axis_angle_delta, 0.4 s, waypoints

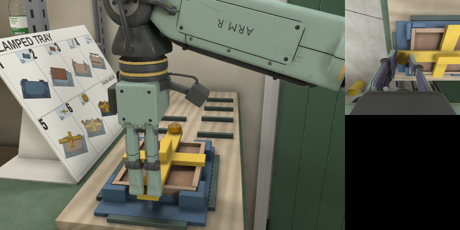R 794 40 85, 0 0 -100, -37 -93 0, 31. Base. Camera 839 457 326, -18 -93 -33, -98 20 -2

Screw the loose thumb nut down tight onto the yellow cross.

position: 0.0 0.0 0.0; rotation: 0.00 0.00 1.00 7.3; gripper: 4.2
base: 0.0 0.0 0.0
